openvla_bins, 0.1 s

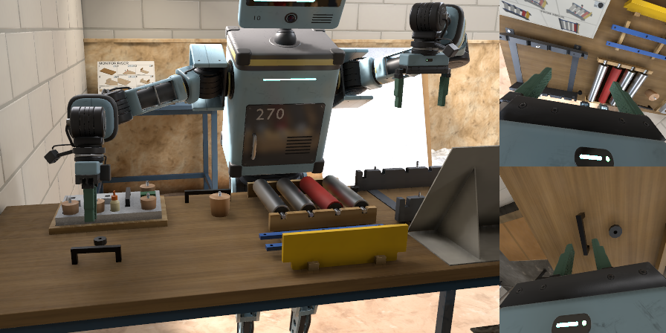R -357 109 1115, 1 100 3, -19 -3 98, 34. L 436 -165 1273, 0 96 27, -98 6 -19, 110. Base. Camera 1363, 1 -96 -27

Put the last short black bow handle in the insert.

130 137 127 129 132 126 79 128 128 128 128 128 128 255 128 128 128
